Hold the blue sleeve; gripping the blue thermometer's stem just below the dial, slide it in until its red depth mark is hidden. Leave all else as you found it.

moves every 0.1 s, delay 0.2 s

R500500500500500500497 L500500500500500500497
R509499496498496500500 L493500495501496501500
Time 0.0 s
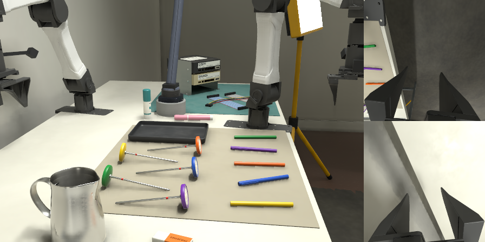C517 R387564498502600501595499468075 L605563489502600499595498469075

R524498489494490499497 L483501487503489504497
R536497484490485499500 L477501482504483505500
R542495483489483499496 L476500480504481505497
R541493484489482499500 L476500481504481504500
R540492483489482499497 L477500481505481505497
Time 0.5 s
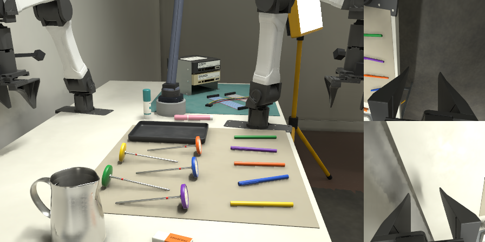C517 R399565493503600493599496484065 L597563484497600503599503488066

R539493483489483498500 L478500482505481505500
R539495484489483498497 L478499483504481505500
R538496485489482499500 L478499483504481505500
R538496484489482499497 L479499483505481505495
R538497482490482498500 L480500483505481505500
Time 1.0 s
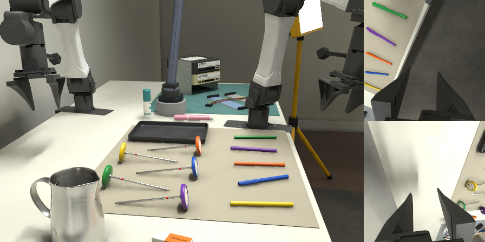C517 R419563484509597478599495516056 L586563475488599508597510524058

R538499482490482498497 L479500484505481505497
R538500482490482498500 L478500484505481505500
R538500481490482499497 L478500484505481505497
R538501483491482499500 L479500484504481505500
R538502483491482499496 L480499484504481505497
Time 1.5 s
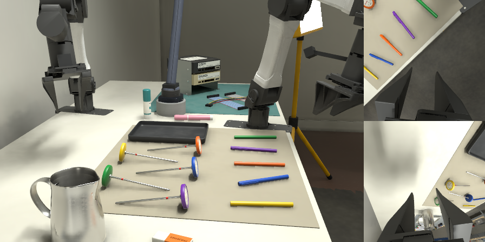C517 R435562477517593467591498542050 L578563468479597510585513551052

R537501482491482498500 L480500483504481505500
R537499481490482498497 L481502481504481505497
R538498481489482498500 L480503482504481505500
R540498482489482498497 L479504484504481505497
R541499482490482498500 L478502485504481505500
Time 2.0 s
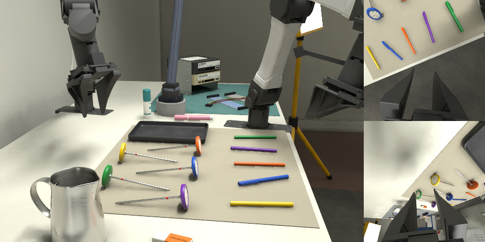C517 R451562470528588461575505565043 L569564461470595508563514576046

R541499481490482498500 L478499485503481505497
R540499481490482498500 L479497485502481504500
R541499482490482498500 L479498485502481504500
R543498481490482498500 L479497484502481504500
R544496481490482498500 L479495483502481504500
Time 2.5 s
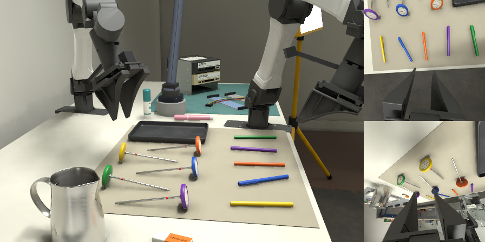C517 R469562463542581458554515583040 L560564454462592502534512593040

R543496481490482498500 L478495483502481505500
R544497482490482499500 L477496484502481505500
R544502483491482499500 L477496484502481505500
R544509485492482499500 L476496483502482505500
R535520488495485500500 L476498483503482505500
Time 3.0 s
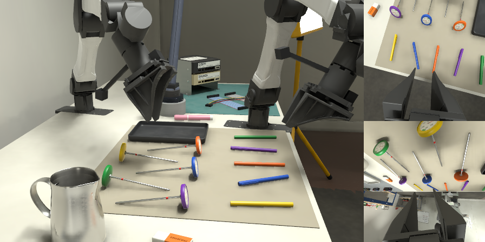C517 R488560454555573459529529591040 L550563446456589494501507600040

R525531490497490500500 L475501482503481505500
R514534489498495500500 L478511484503484504500
R504530487 L481526488503488503500
R500524492500499500500 L488531493502493502500
L493530497502497502500
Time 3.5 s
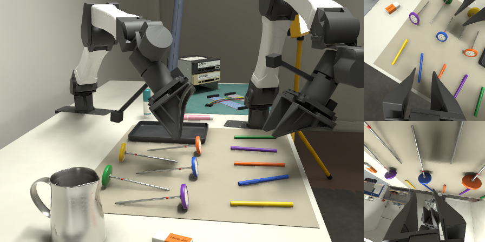C517 R497569448560570462517535592040 L540569438453587487474500596040

L496523499
hold
hold
hold
R505517496500499501500 L499517501502500499497
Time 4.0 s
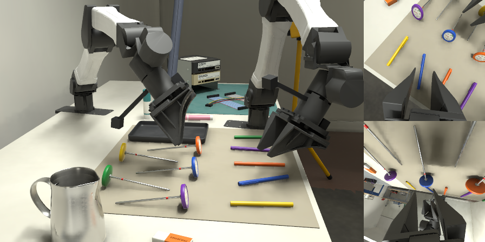C517 R498571447561570462517536592040 L539576437453587486471499596040

R510520493498498502497 L501528500503500497494
R510524490497498502500 L501534500503500497500
R512521491497498502500 L500531500502500497497
R512517492497498502500 L499528501502500497500
R512514493497498501500 L499525501502500497497
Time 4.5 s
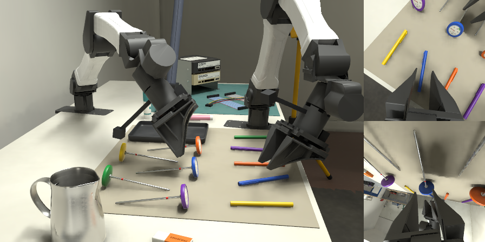C517 R500579445559571462515537592037 L540585437456589488471498596031

R509513494497498501500 L499522502
R506511495 L499517502
R503509496 L499512502502500499500
hold
hold
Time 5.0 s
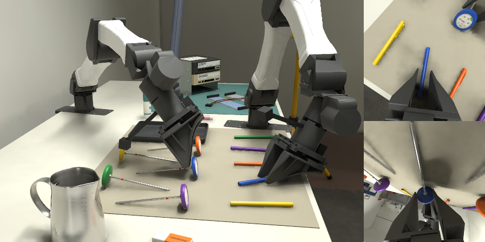C517 R503582444560571462512539591037 L539591436457590489471499596028

hold
R499510498500500501500
R497513499501500502500
hold
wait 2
R499507500500502502500
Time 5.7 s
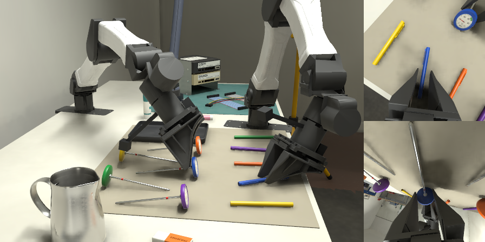C517 R503583444559571462512539591037 L539591436457590489471499596028

R500504501500503502500
R500504501500504502500
R501504501
hold
hold
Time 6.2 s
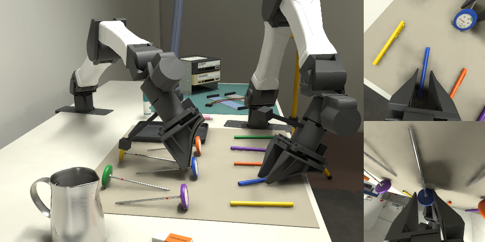C517 R502583444557572459515540591037 L539591436457590489471499596028

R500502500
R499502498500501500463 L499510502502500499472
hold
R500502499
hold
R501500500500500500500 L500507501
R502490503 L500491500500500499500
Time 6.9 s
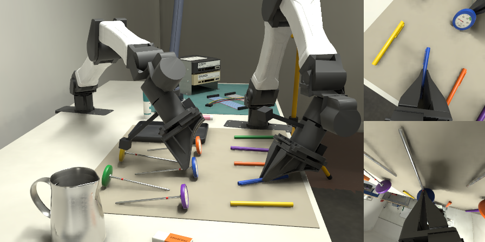C517 R502583443557572459515540591003 L539591437457590489471498596008

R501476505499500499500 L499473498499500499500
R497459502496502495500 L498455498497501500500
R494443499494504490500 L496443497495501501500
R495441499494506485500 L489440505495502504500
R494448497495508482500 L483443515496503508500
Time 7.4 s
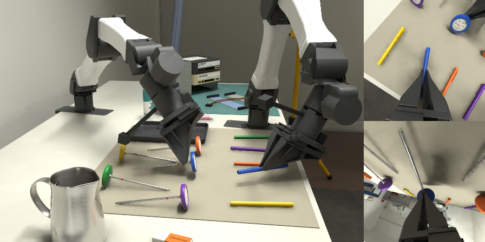C517 R500576445558570458519539590003 L539579437456589489472498596008

R493461497496510481500 L476451526497504511500
R492470498498510481500 L474459530498505512500
R493476499499510481500 L474465530498505512500
R494477499499510481500 L478471527499504510500
R494476498498510481500 L482476522500503508500
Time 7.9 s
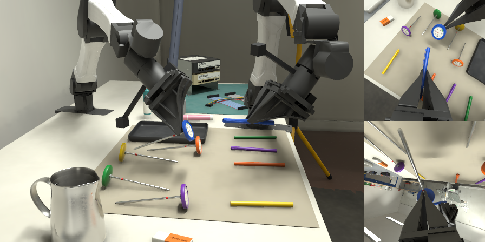C517 R497562444567550445543533584003 L529558447442581488477498597008

R493475497497511481500 L486481517500502507500
R492475498497511481500 L491488512
R492476498497511481500
R492476498498511480500
R492477498498511481500
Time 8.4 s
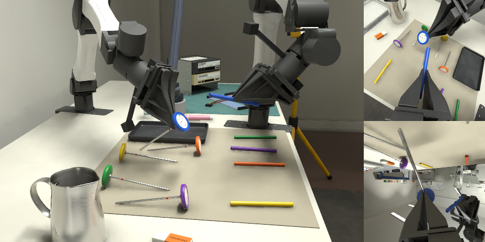C517 R494557443568531433565517574003 L525551452436576488480498598008

R491478498498511481500
R492478499497510481500
R495478501498510481500
R499478503498509481500
R496478502498510480500
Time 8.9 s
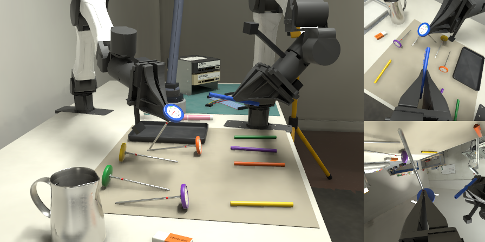C517 R493553443562513423578495562003 L525551452436576488480498598008

R495480502498510481500
R495487502499510482500
R496493501500510482500
R495492500500511482500
R494490499499511481500
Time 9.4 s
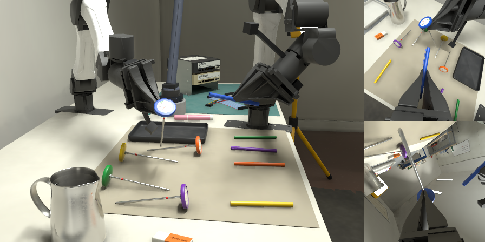C517 R490550443550499413583471548003 L525551452436576488480498598008

R493493500500511482500
R493497500501510482500
R493499501501510483500
R494499500501511482500
R494498500501511482500
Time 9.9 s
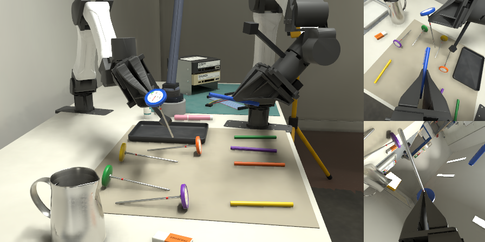C517 R486545443531486406578446533003 L525551452436576488480498598008

R493497499501510482500
R493493499500510482500
R494490498499510482500
R495490499499511481500
R495490499499511481500
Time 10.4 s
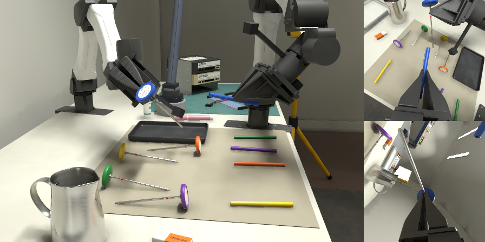C517 R483541442509482402564425520003 L525551452436576488480498598008

R495490499499510482500
R494488498499510482500
R494480499499510480500
R495476501498510480500
R497485502499510482500
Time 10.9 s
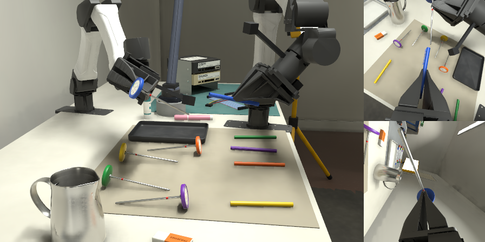C517 R479538442487483402542410510003 L525551452436576488480498598008

R500493501500510484500
R508495501500507488500
R515499502500504492500
R513504502
hold
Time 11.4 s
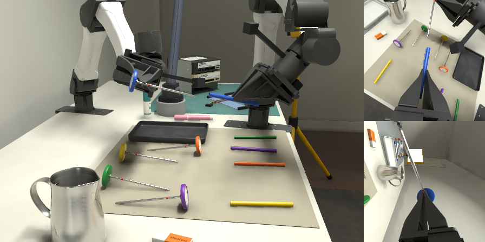C517 R480535443471489405522403505003 L525551452436576488480498598008

hold
hold
R505502503500501499500 L498498502
R508500507500501498500 L500498500500500502500
R508500508500501498500
R505500505 L498498500
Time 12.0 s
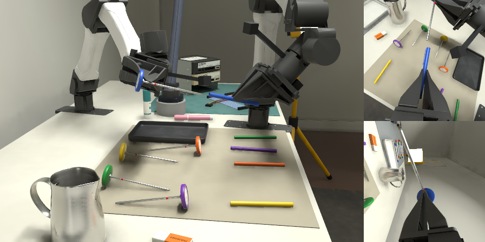C517 R482535444470489405521402505003 L525551452436576488479498598008

R502500503 L499499500
hold
R501500501
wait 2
R502499500499499499500
R503498499499498500500
hold
R504499500499498500500 L498499500
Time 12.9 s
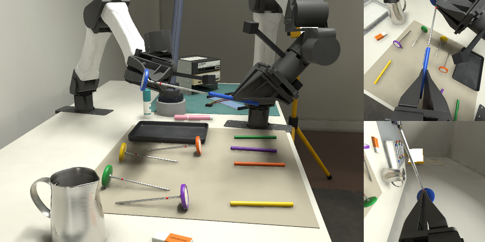C517 R484535446470490405520402504003 L525551452435575488480498598008

R504499500499498500500 L492497501502499502500
R506498500499497500500 L488496501504499503500
L488496501503500503500
hold
hold
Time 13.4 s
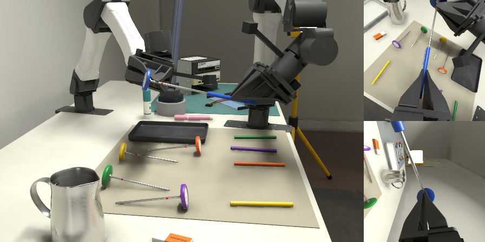C517 R485535446473489404521402505003 L522551453434574490478494597008

hold
R510503500500497500500 L498498500500500501500
R517507500501496500500 L500499499500500500500
R519507501
R523507504500498501500
R532510508500496502500 L496494499499501503500
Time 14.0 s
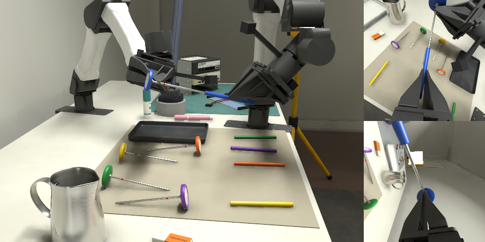C517 R488536446474490404521402505003 L522551452434575490478493597008

R540514510501492503500 L493491499498501505500
R541515511502492503500 L493490498498501505500
R543517512502492504500 L493489498497502505500
R547520514 L492489499497502505500
R551521515502490505500 L490488499497502506500
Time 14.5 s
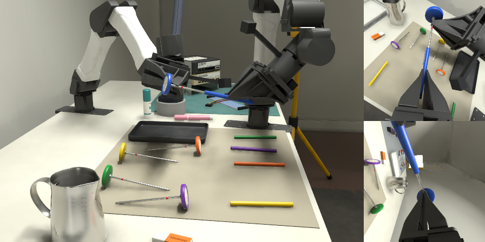C517 R497538448476489403521402506003 L522550452434574490478494597008

R553522517502489505500
R555523519 L489487501
R553524520503488506500
R550524519503487508500 L488485501498502508500
R547523518503486508500 L487484500498502509500
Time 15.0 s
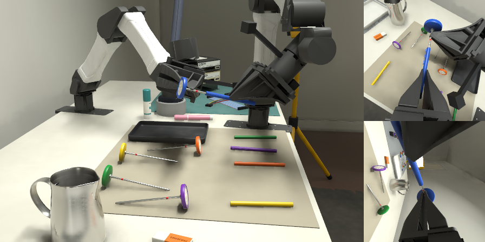C517 R505541450475489404520402505003 L522551452435575489478495597008

R544522517504486508500 L486483500
L487484499497503509500
L487484499
hold
hold
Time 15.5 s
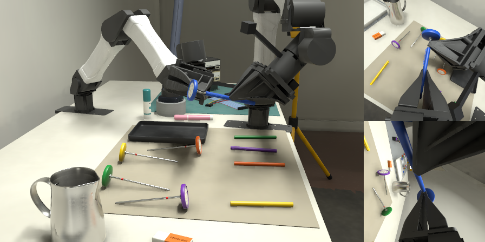C517 R509542451476490403521402505003 L522551452434575490478494597008

R520510508501493504500 L493491499498501505500
R504501501500499500515 L499497499500500501500
R502500500500500500500 L500498500
R503500500 L499497500500500501500
R504500500500499500500
L499497499
hold
R503499501
R501497509
R498495520499499499500
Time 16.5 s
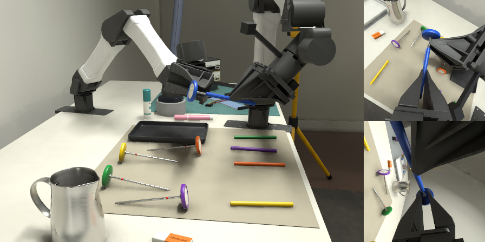C517 R508541451475490404520402505018 L523551452435575490478494597008

R492493530
R485488533 L500499498
R474478529 L509509489499499499500
R465472523 L518522479499498496500
R466473521 L527533471499496494500
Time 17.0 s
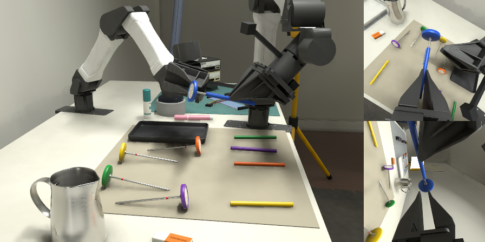C517 R504541462476490403521402505018 L524552452435575490477494597008

R469480517499500499500 L530539468498496493500
R479489510 L531542468498496493500
R489493504 L528544471498497493500
R496495502 L522546479499497495500
L514546488500498497500
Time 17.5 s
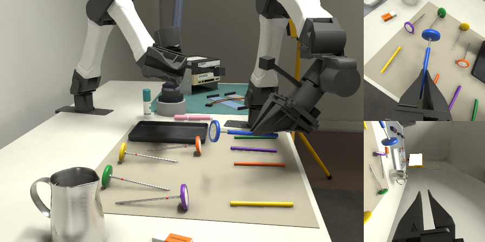C517 R493535468476490403522402505018 L537572439445582486471496596008

L507542496
R497492501 L503536502
L502528503
L502521503
L502513502
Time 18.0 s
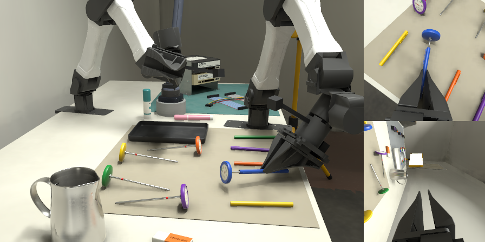C517 R493535468476490403522403505018 L540588436447583485469497595008

L502509502501500499500
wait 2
R497492501498500498515 L501504500500500500516
R497492501498500498529 L499500499
L499499499
L500500499500500500500
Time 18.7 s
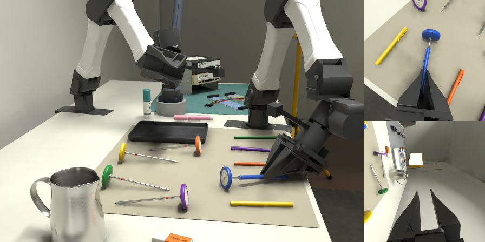C517 R493535468476490404521402505046 L539589436446583485469497595024

R498494501
R498494501499500498514 L501498499
L503489498499500500500
R497494501499500499514 L504478497
L505466496498500500500
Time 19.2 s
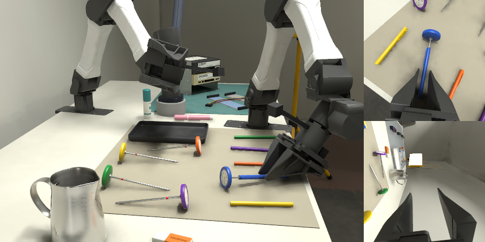C517 R493535468476490404521402505061 L540589436446583485469497595024

L505458496497500500526
L504453497
L503452498497500500538
L503455499
L502460500
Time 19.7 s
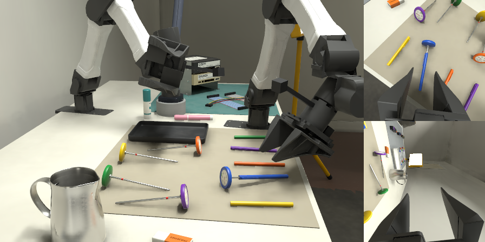C517 R493535468476490404521402505075 L541571436446583485469497595075

L502472500
hold
hold
hold
hold
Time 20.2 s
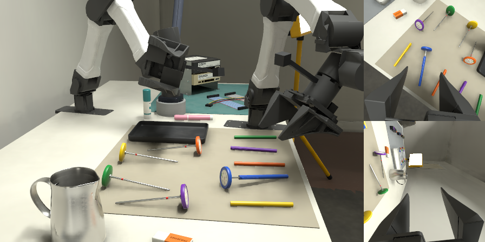C517 R493535468476490404521402505075 L541565436446583485469497595075

hold
hold
hold
hold
hold
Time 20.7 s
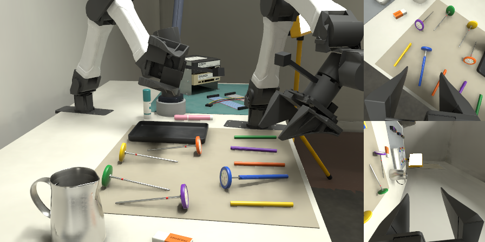C517 R493535468476490404521402505075 L541565436446583485469497595075

hold
hold
hold
hold
hold
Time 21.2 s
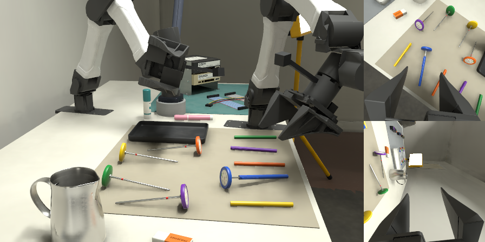C517 R493535468476490404521402505075 L541565436446583485469497595075

done
